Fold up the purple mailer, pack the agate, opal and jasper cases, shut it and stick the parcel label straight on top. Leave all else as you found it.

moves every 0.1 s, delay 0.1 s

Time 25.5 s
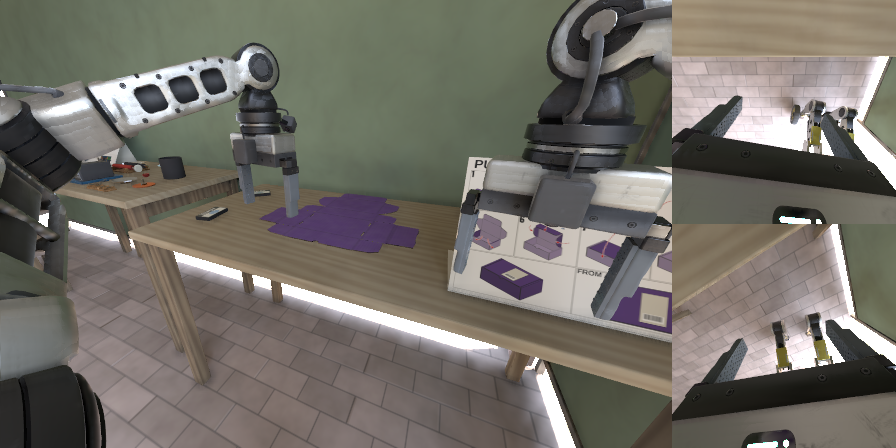C524 R550541300500600500580500440110e588499240 L470539355500600500580500440110e416507314 E536524

hold
R500499500 L500499500
R500495500e500495500 L500495500e500495500
R500490500e500490500 L500490500e500490500
R500485500e500485500 L500485500e500485500
R500482500e500482500 L500481500e500482500
R500477500e499479500 L500477500e501479500
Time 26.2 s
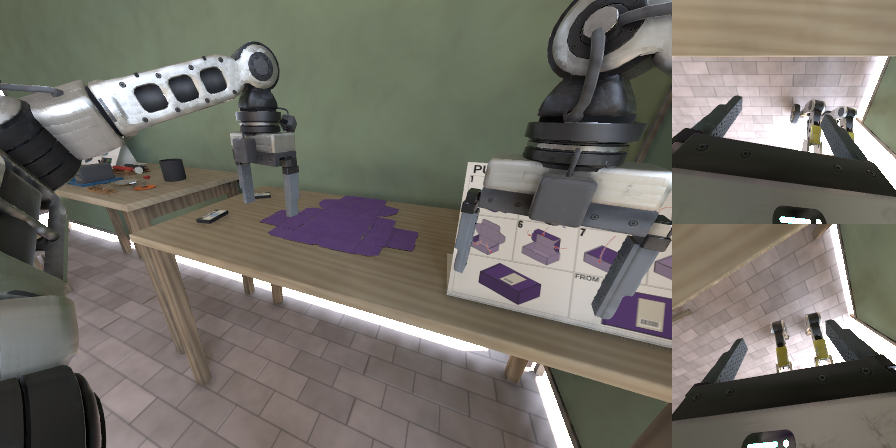C524 R550541300500600500580500440110e588497240 L470538355500600500580500440110e416506313 E536524

R500475500e499478500 L500476500e501478500
R500476500e499478500 L500476500e501478500
R500479500e500479500 L500479500e500479500
R500481500e500480500 L500480500e500479500
R500481500e500480500 L500480500e500480500
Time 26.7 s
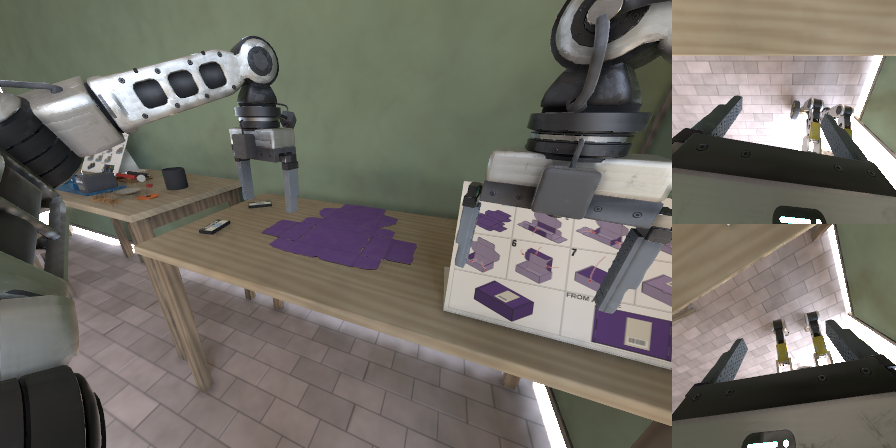C524 R550539300500600500580500440110e587497240 L470537355500600500580500440110e417505313 E536524

R500481500e500480500 L500481500e500480500
R500480500e500480500 L500480500e500480500
R500480500e500480500 L500480500e500480500
R500479500e500480500 L500480500e500480500
R500480500e500480500 L500481500e500480500
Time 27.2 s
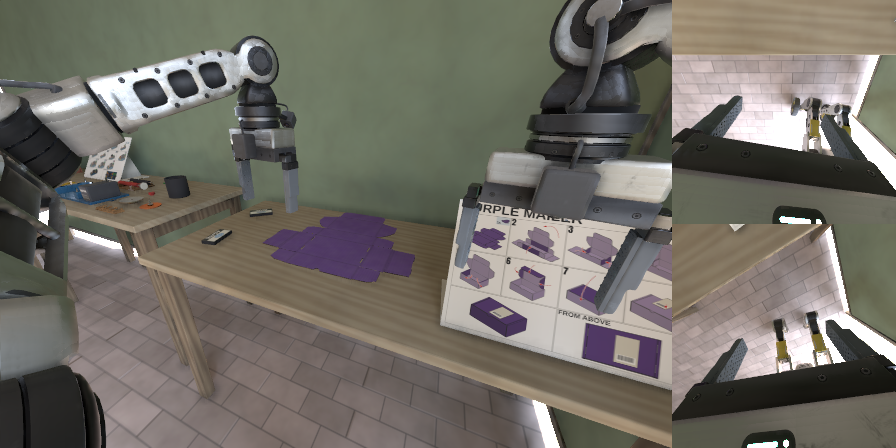C524 R550540300500600500580500440110e587497240 L470537355500600500580500440110e417505313 E536524

R500481500e501481500 L500481500e500481500
R500481500e500480500 L500480500e500480500
R500481500e500480500 L500481500e500480500
R500480500e500480500 L500480500e500480500
R500480500e500480500 L500480500e500480500
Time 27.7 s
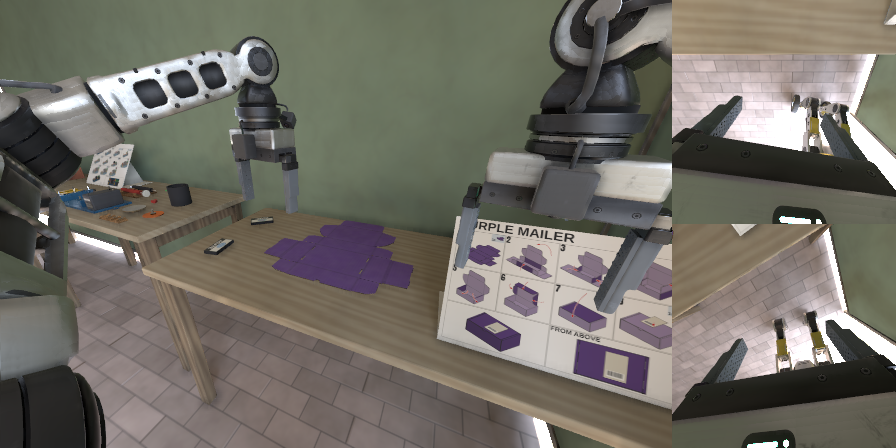C524 R550540300500600500580500440110e587497240 L470537355500600500580500440110e417505313 E536524

R500480500e500480500 L500480500e500480500
R500480500e500480500 L500480500e500480500
R500480500e500480500 L500480500e500480500
R500481500e500480500 L500481500e500480500
R500481500e500480500 L500481500e500480500
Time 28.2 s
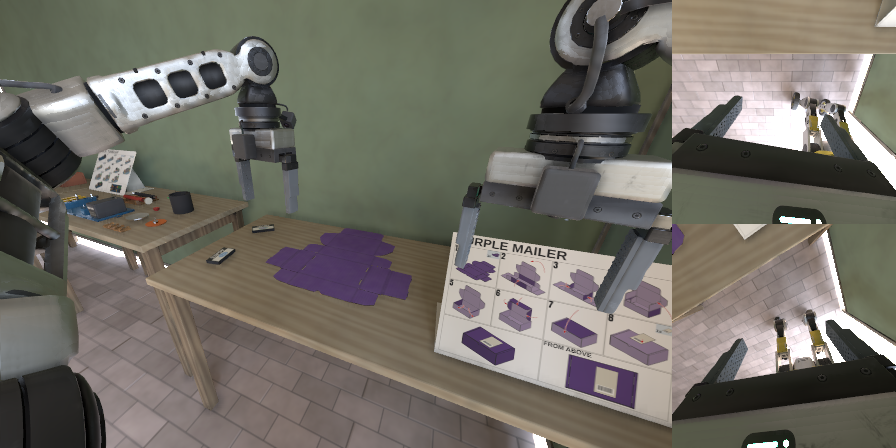C524 R550540300500600500580500440110e587497240 L470537355500600500580500440110e417505313 E536524

R500481500e501481500 L500481500e500481500
R500483500e501482500 L500483500e499482501
R500487500e502483500 L500487500e498484501
R500492500e501489500 L500492500e499489500
hold
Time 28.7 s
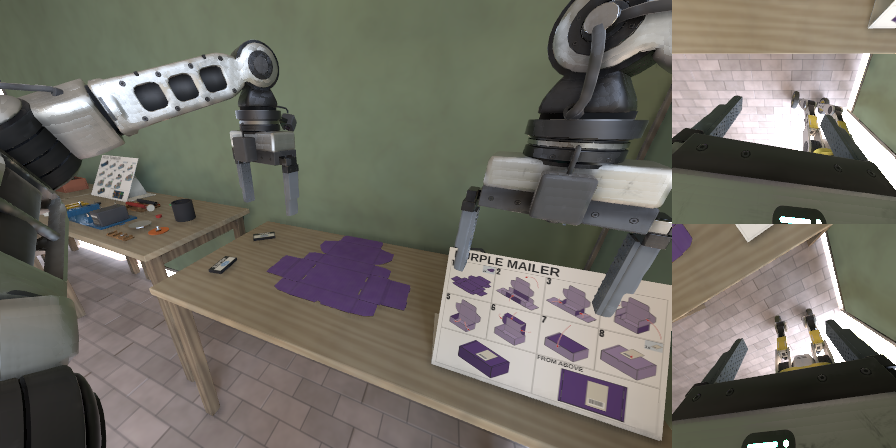C524 R550542300500600500580500440110e588499240 L470539355500600500580500440110e416507314 E536523

hold
hold
hold
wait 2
B500500504
B500500511
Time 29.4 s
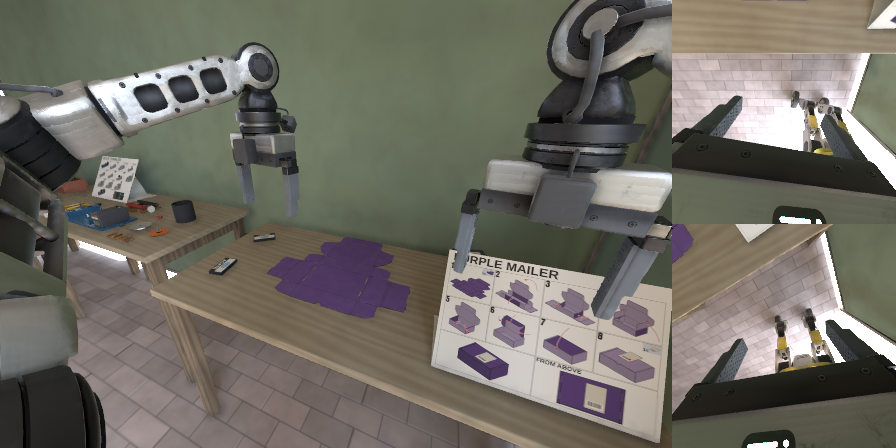C524 R550541300500600500580500440110e588498240 L470538355500600500580500440110e416507313 E536524

B500500519
B500500526
L499500500 B500500533
B500500540
R499500501 B500500547
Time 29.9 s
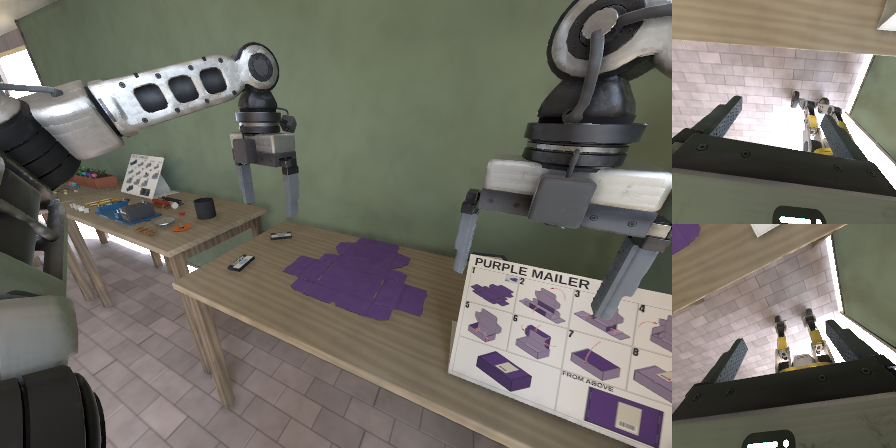C524 R550541300500600500580500440110e587498242 L470538355500600500580500440110e414507312 E536524

B500500552
L499500500 B500500558
B500500563
B500500568
B500500572
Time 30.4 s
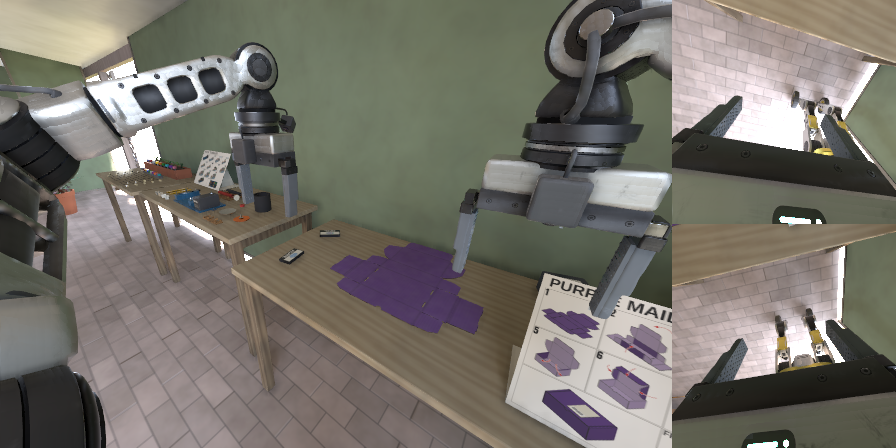C524 R550541301500600500580500440110e587498243 L470539355500600500580500440110e413507311 E536524

B500500575
B500500578
B500500580
B500500582
B500500583
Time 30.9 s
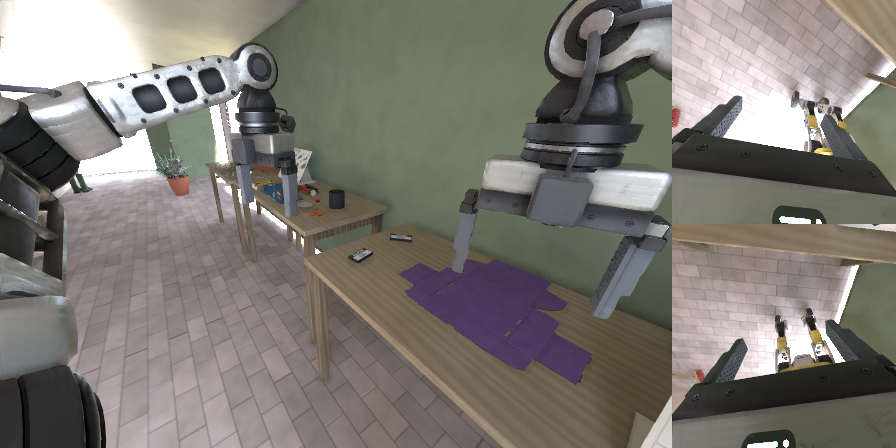C524 R550541301500600500580500440110e587498243 L470539355500600500580500440110e413507311 E536524

B500500583
B500500582
B500500581
B500500580
B500500578
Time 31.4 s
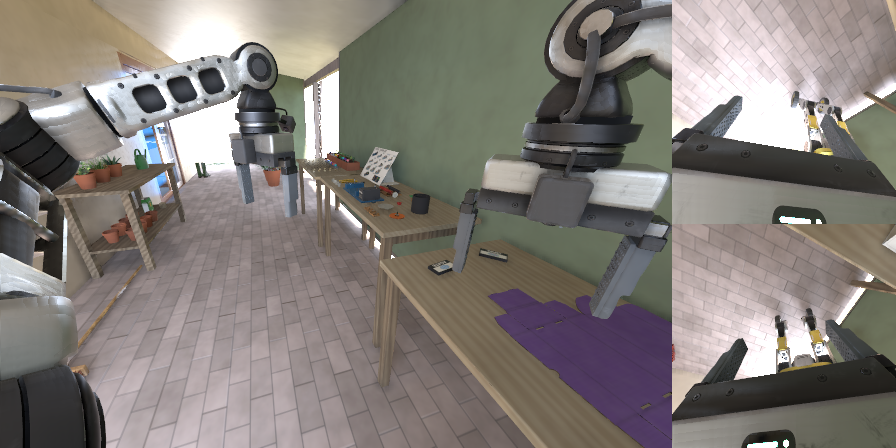C524 R550541301500600500580500440110e588498240 L470539355500600500580500440110e416507313 E536524

B500500574
B500500570
B500500566
B500500562
B500500556
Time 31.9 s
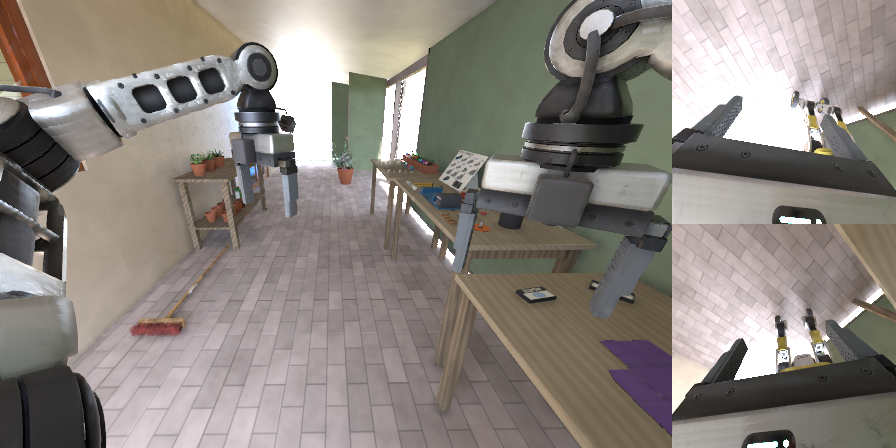C524 R550541301500600500580500440110e588498240 L470539355500600500580500440110e416507313 E536524

B500500550
B500500544
B500500538
B500500531
L501500500 B500500524
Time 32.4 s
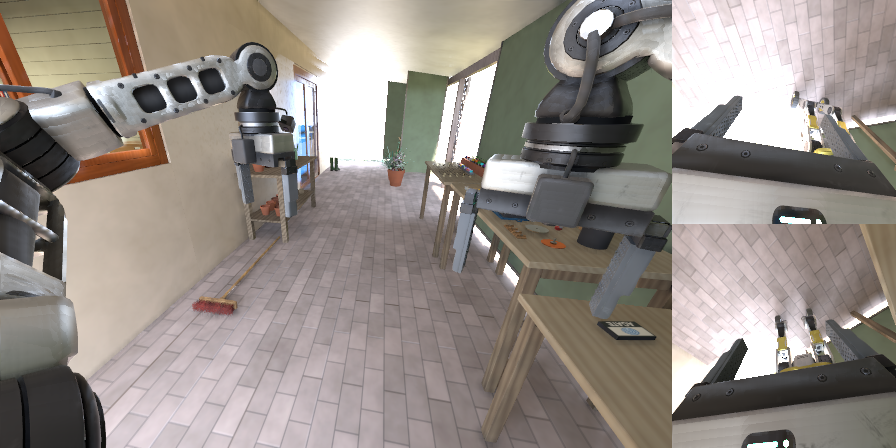C524 R550541301500600500580500440110e587498241 L470539355500600500580500440110e415507313 E536524

R501500499 B500500516
L502500500 B500500509
B502500503
B508500500
B517500499
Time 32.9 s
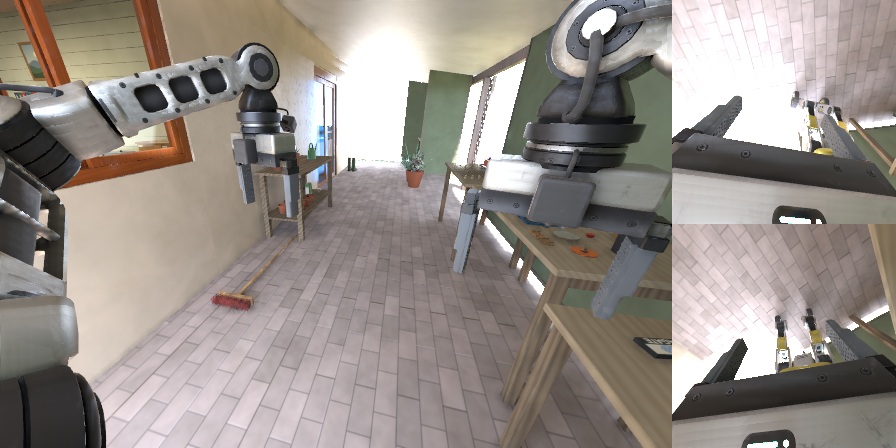C524 R550541300500600500580500440110e588498241 L470538355500600500580500440110e417507314 E536523

B527500500
B537500500
B545500500
B551500500
L500500501 B557500500
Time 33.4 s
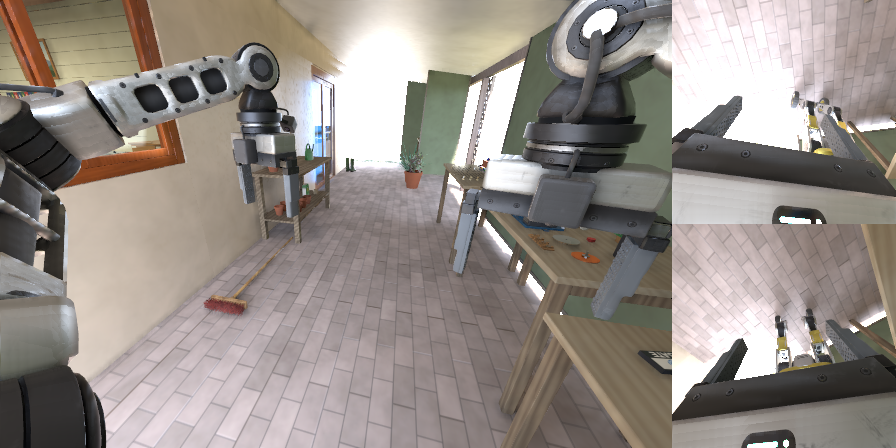C524 R550541300500600500580500440110e590498243 L470538355500600500580500440110e418507316 E537523

B562500500
B566500500
B568500501
B568500501
B567500500
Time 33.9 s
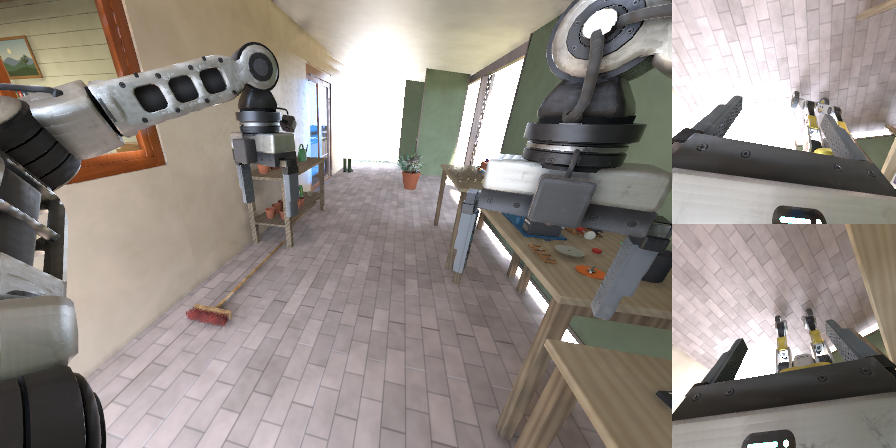C524 R550541300500600500580500440110e588498240 L470538355500600500580500440110e416507313 E536524

B565500500
B561500500
B557500500
B551500500
B544500500
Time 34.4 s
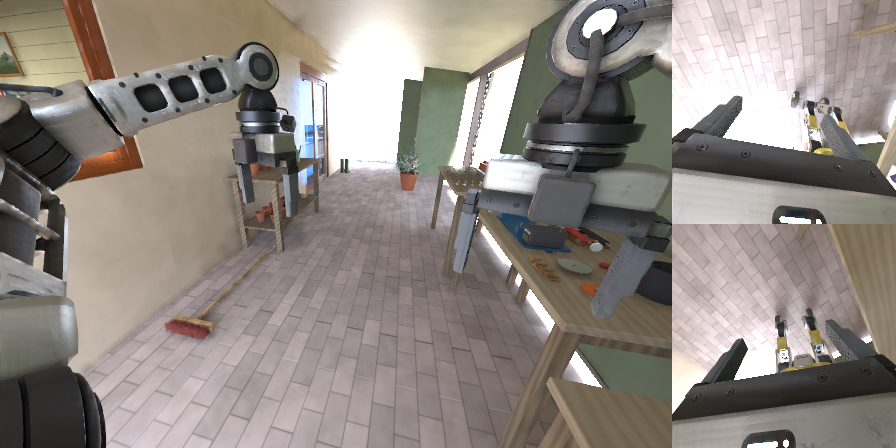C524 R550541300500600500580500440110e588498240 L470538355500600500580500440110e416507313 E536524

B535500500
B526500500
B517500500
B508500500
B503500497
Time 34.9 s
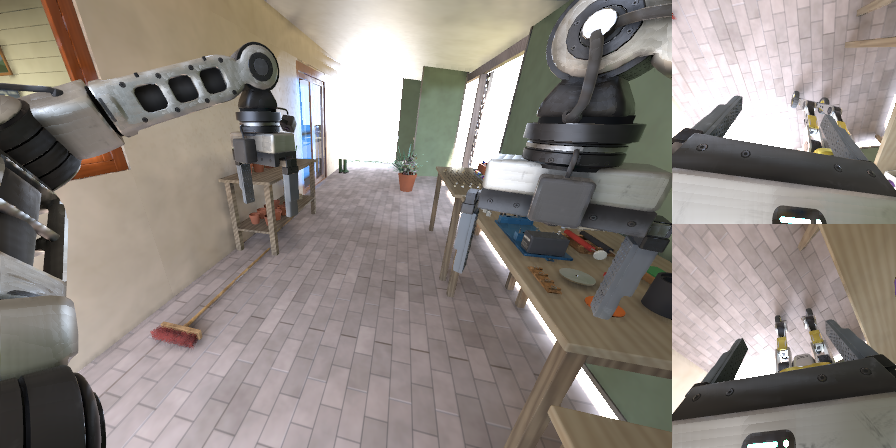C524 R550541300500600500580500440110e588498240 L470539355500600500580500440110e416507313 E536524

B502500490
B505500481
B509500473
R502500501 L502500501 B512500465
R502500500 B514499457
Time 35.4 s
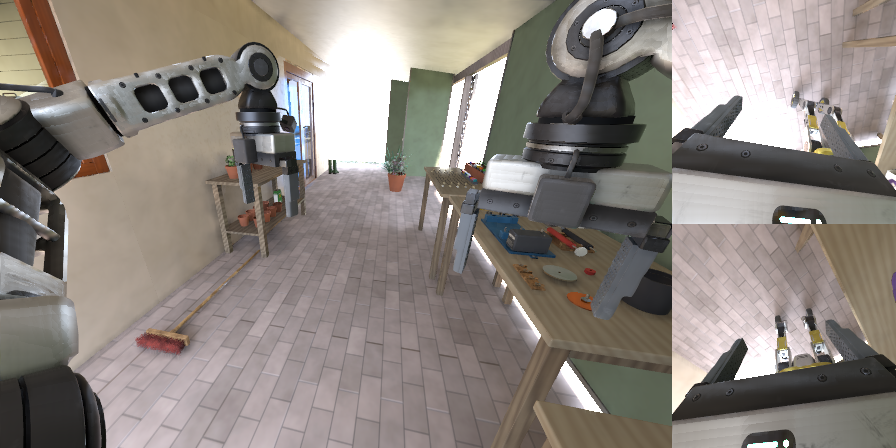C524 R550541300500600500580500440110e589498239 L470538355500600500580500440110e418507315 E537523

L501500500 B516499450
B518499444
B520499438
L501500500 B521499432
B523499428
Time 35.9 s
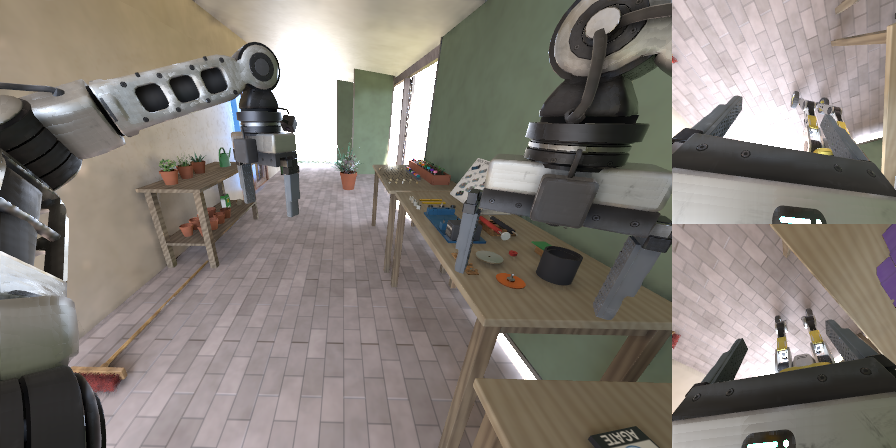C524 R550541300500600500580500440110e590498238 L470538355500600500580500440110e420507317 E537524

L501500500 B524498424
B525498421
L501500500 B525498419
B525498418
B525498418
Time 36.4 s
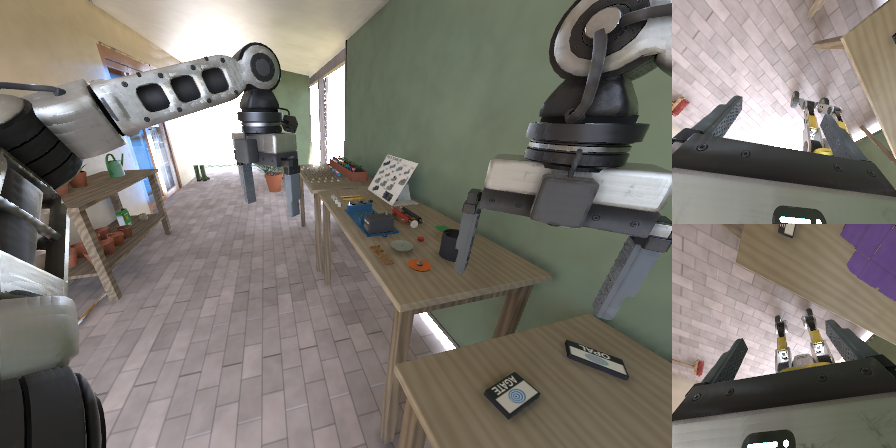C524 R550541300500600500580500440110e590498238 L471539355500600500580500440110e421507317 E536524

B526498419
B525498421
B524498423
R500500499 B523499426
B522499430
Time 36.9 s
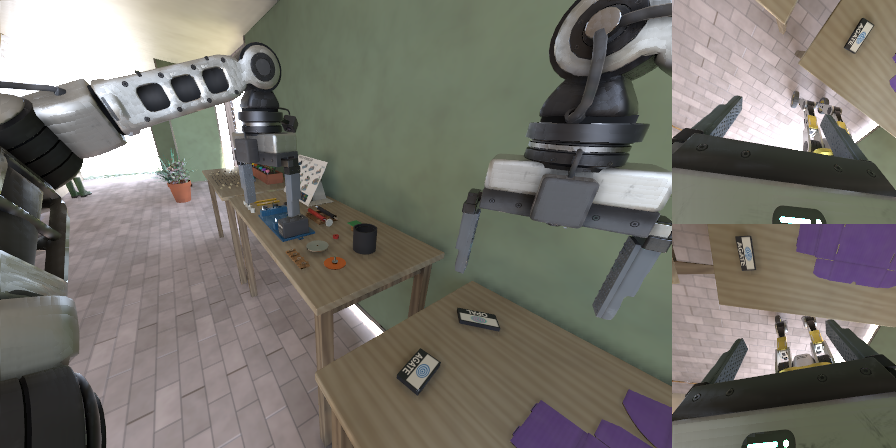C524 R550541300500600500580500440110e589498238 L471538355500600500580500440110e420507317 E536524

B520499435
B519499441
B517499447
L499500500 B514499454
B512499461
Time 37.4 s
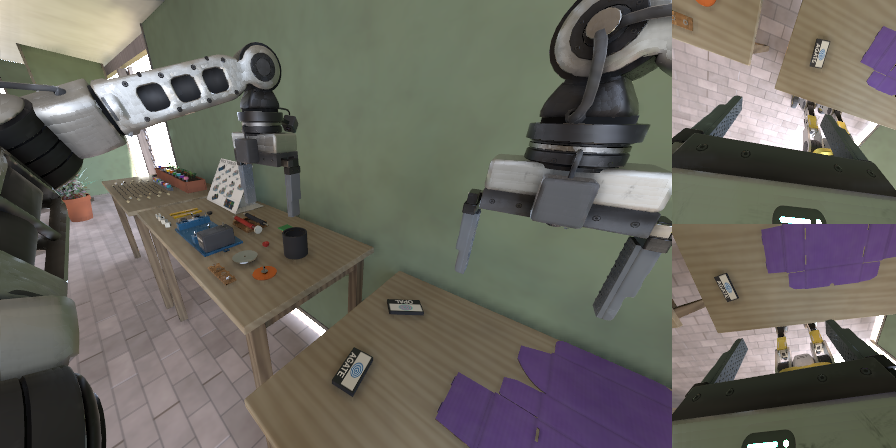C524 R550541300500600500580500440110e589499239 L471538355500600500580500440110e419507315 E536524

L498499499 B510500469
R499500500 B507500477
B504500486
R498499500 L498500499 B502500494
hold
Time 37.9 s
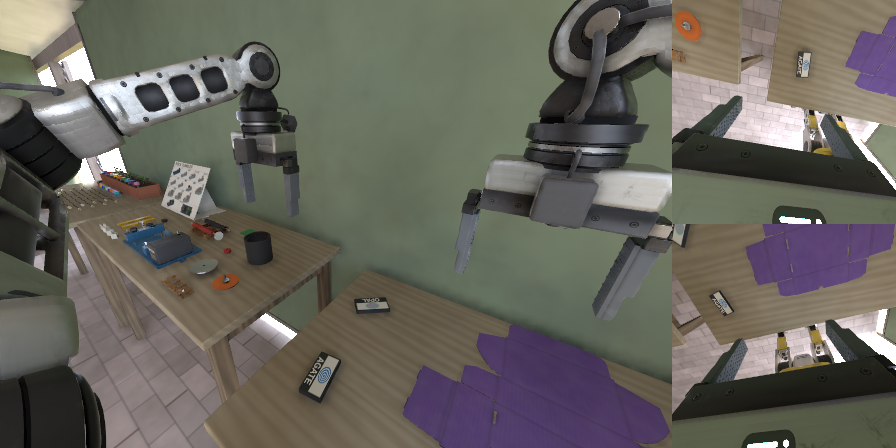C524 R550541300500600500580500440110e588498240 L470538355500600500580500440110e416507314 E536524

hold
hold
hold
E499501
E485507
E458521
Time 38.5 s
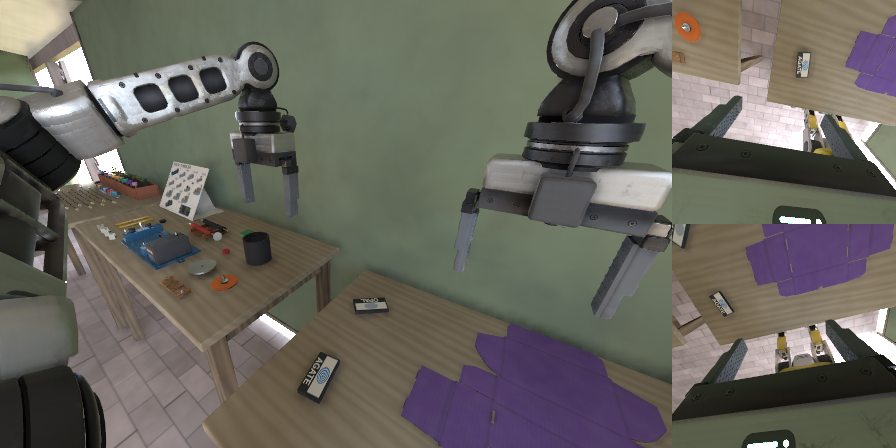C524 R549541301500600500580500440110e588498241 L469538355500600500580500440110e416507313 E536524

E423537
E393552
E373561
E369564
E379559
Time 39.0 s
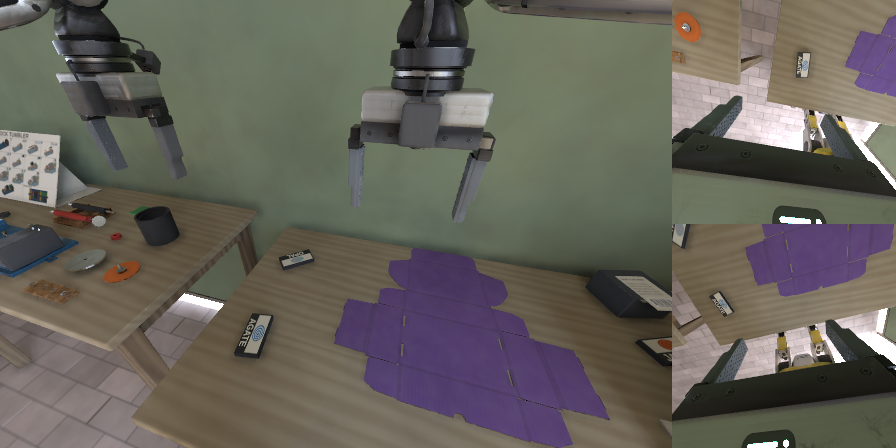C537 R509535316500600500599500484110e570493281 L413532328500600500599500484110e384501266 E509537

E405546
E441529
hold
hold
hold
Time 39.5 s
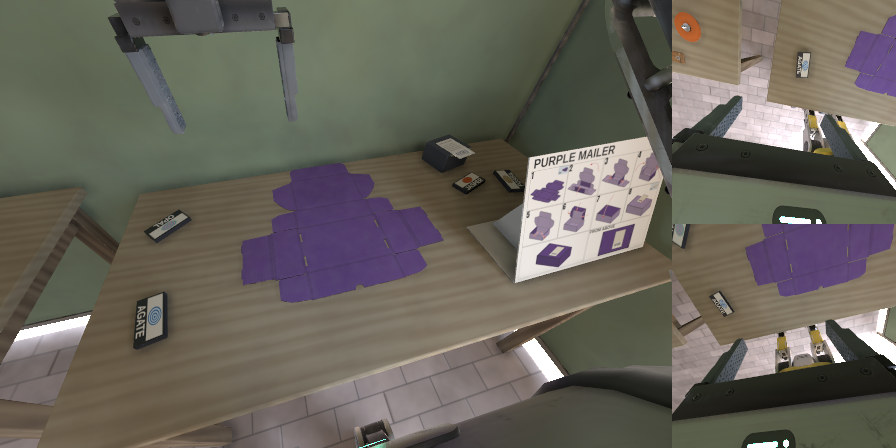C549 R472531315500600500597500524110e543488306 L379528287500600500597500524110e378497219 E485548

hold
hold
hold
R497510495492507509496
R493519490484514517491
R493520488479517520500
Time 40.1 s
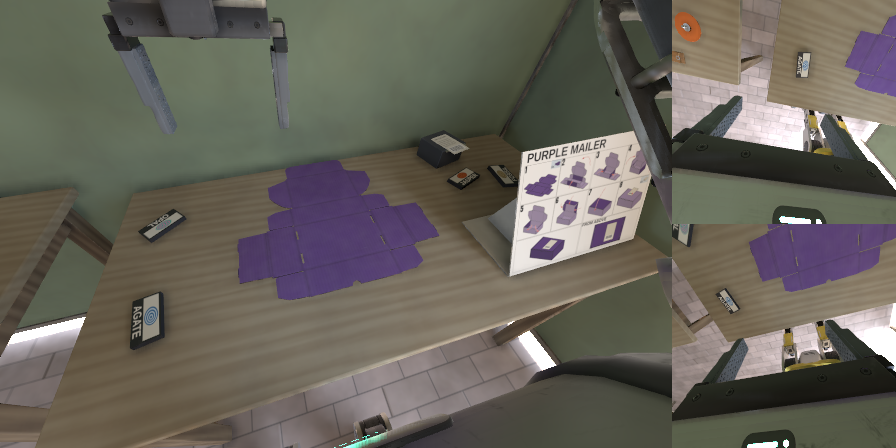C549 R470535313487599489598515514101e548493310 L379528287500600500597500525110e378497219 E485549

R493515486477519519495 L502501501500502500490
R494510484475521518500 L509510506502509501500e497507501
R495506485474522518495 L517519513505518502488e494515504
R497502488472523517500e539529503 L523525519507524503500
R499497490470524515495 L527528521509527503487
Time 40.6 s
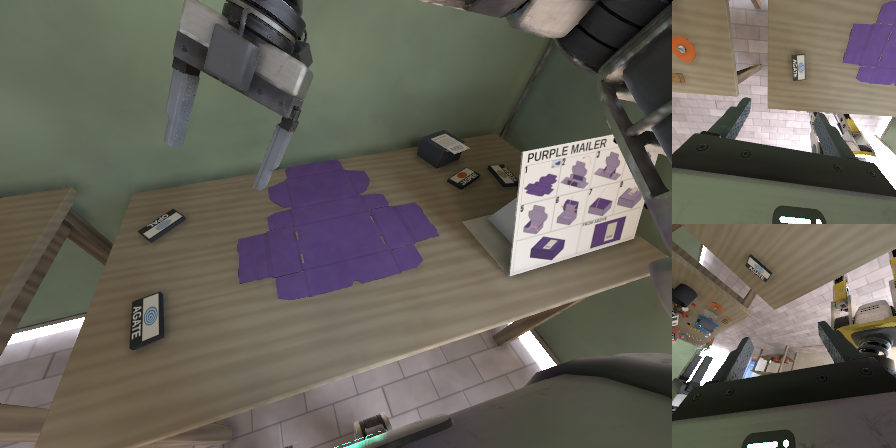C549 R467540305445574462583542462091e568509315 L386535292498600506600502502088e376501220 E485549

R500492493468525514500 L533533524513530503500
R501489497467525513495 L537538527516532502489e493521501
R504486504466525513500 L540539528519532501500
R506485509464526512494 L541540528522531500492
R509485514463526512500 L543539528525530498500
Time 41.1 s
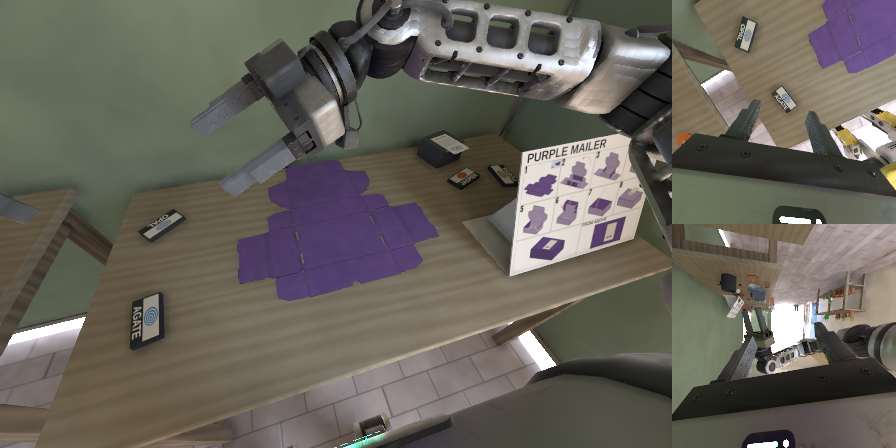C549 R469534305412530464542515410075e588524311 L406555306506593536584514448056e373511220 E485549

R511485520463525512494 L544539527527528497492
R514487527462525511500 L544538526528527496500
R517489533461526511493 L545537525529527495493
R521492539461527512500 L544536524528525495500e500512521
R524497543462526513493 L542535521525521495493
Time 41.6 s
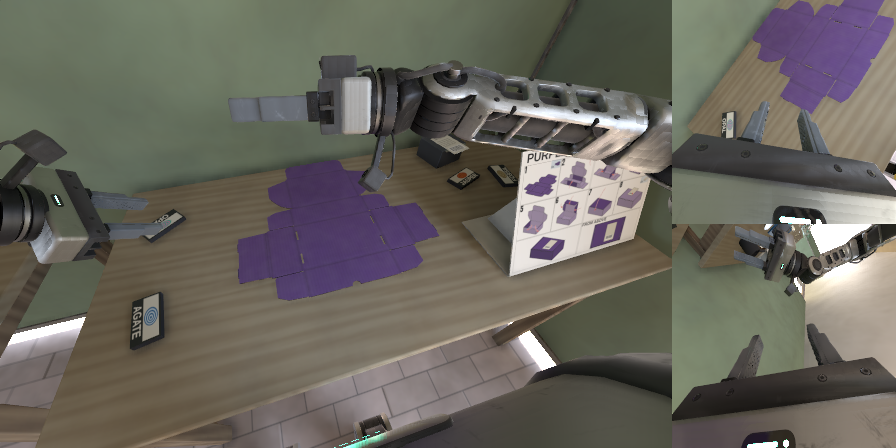C549 R478527320400495504499450413062e602536301 L430576320539564566553543427041e372520225 E485549

R526502543466524512500 L536531517517514495500
R525506540469522511500 L529527514510508496500
R526507539471521511493 L525524514506502496494e505541517
R530512543471522512500 L522524514501495496500e508545514
R533516546470524513493e502518491 L519523514496489495494
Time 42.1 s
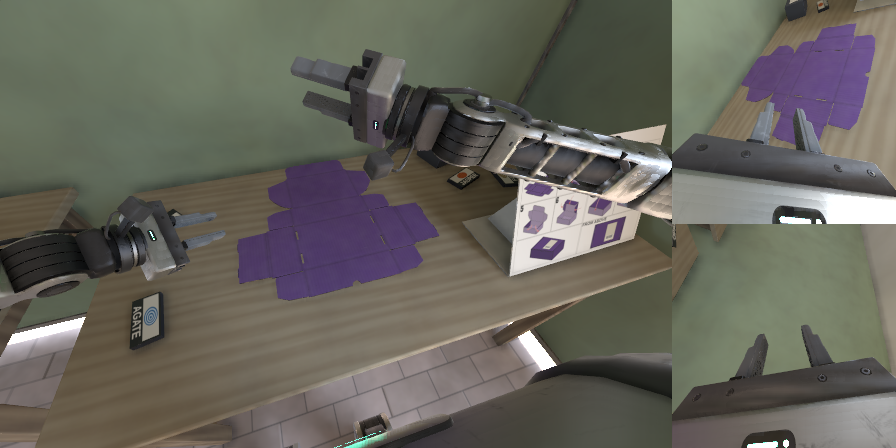C549 R493530343414490550488409461048e608545293 L447590328552548571549552430028e375539237 E485549

R539522548469526515500e500520491 L517522513489481495500
R544528549468529517493e499516494 L515523513482474494495
R547534548467530518500 L514522512478469494500
R547539545468530518493 L513522510475467494494
R546545538469530517500 L513522508475466493500
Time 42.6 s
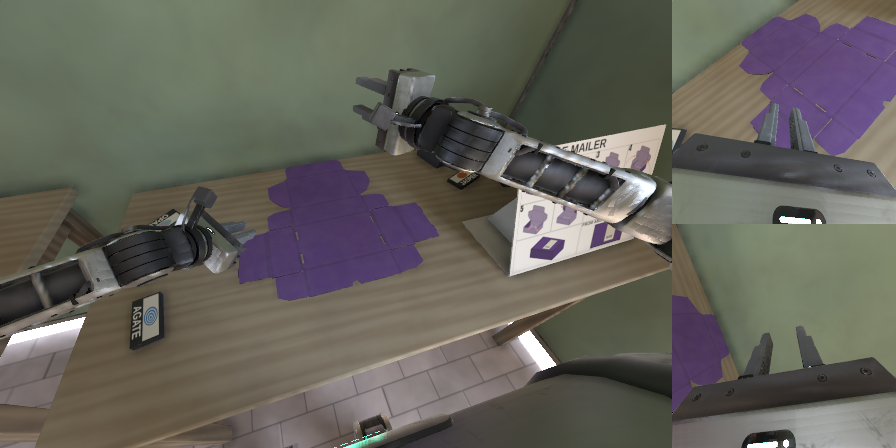C549 R519549371457515589520405526027e607553290 L456603335519571568586521454011e387557252 E485549

R545549531469530517493 L514522507475466494497
R542552522469529517500 L514522506475467494500
R537555514470528516495 L515521506476468494500
R531557506470527515500 L514523504478471495500
R526558498470526515495 L512523503482476496494e536505521
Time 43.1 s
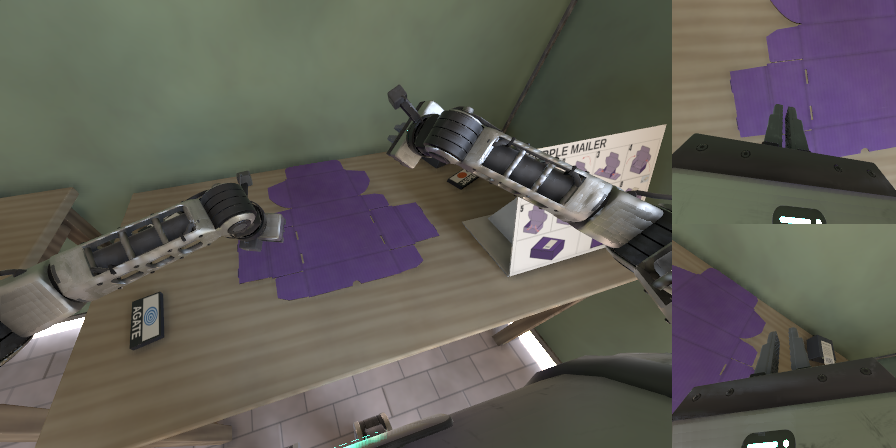C549 R538576379491554583562438548015e601560292 L463614338498592538600502502006e409565271 E485549

R520558489470524514500 L509522502486481497500e528504514
R515556483471522513497 L507521502490486497500e522505509
R509553477471520512500 L505519501494491498500
R504549472471519511495 L502515501497496499500
R499545468472517511500 L500511501
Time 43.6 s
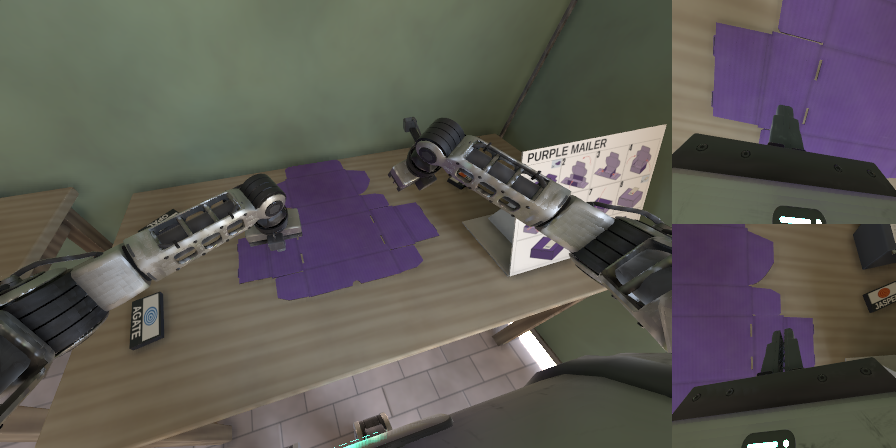C549 R545606369499590543591483537000e594567293 L467625338495598520597500526000e420567275 E485549

R496541467475514510500 L500508500500500500500
R497535478484508506500 L501505500500500500500
R500530493494503502500 L500502500
R500524500
R500518500e499502499
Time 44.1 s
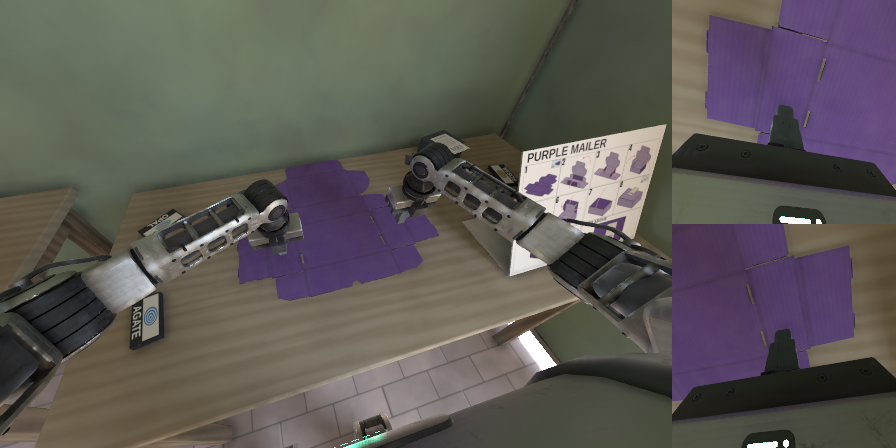C549 R544624360494598520597500526000e590573291 L467627339495598520597500526000e421568275 E485549

R500510500
hold
hold
R499507500 L499506501
R499513501 L499512501
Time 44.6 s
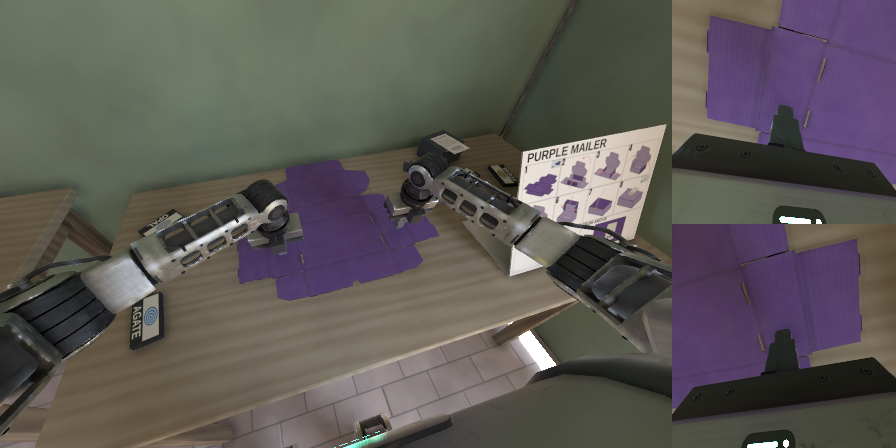C549 R544628360494598520597500526000e590573291 L467628339495598520597500526000e421568275 E485549

R499515501 L500515500
R500513500 L500513500
R500512499 L500512500
R500510499 L500510500
R498506497 L498506497
